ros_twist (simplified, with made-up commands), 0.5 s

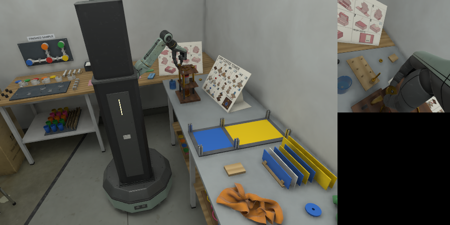R 217 -455 263, 0 0 -100, 51 -86 0, 12, tips 22 34 149, 21 76 151, 8 54 84, -14 51 75. Base. Camera -1389 -131 885, 83 -11 -54, -18 -98 -7

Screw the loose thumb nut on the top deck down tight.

twist: {linear: {x: 0.000, y: 0.000, z: 0.000}, angular: {x: 0.00, y: 0.00, z: 0.00}}
gripper: {position: 0.010}
thumb: {thumb_x: -0.041, thumb_y: 0.008, thumb_z: 0.001}
index: {index_x: 0.035, index_y: -0.009, index_z: 0.000}
middle: {middle_x: 0.000, middle_y: 0.000, middle_z: 0.000}
ring: {ring_x: 0.000, ring_y: 0.000, ring_z: 0.000}
cmd_vel: {linear: {x: 0.000, y: 0.000}, angular: {z: 0.000}}
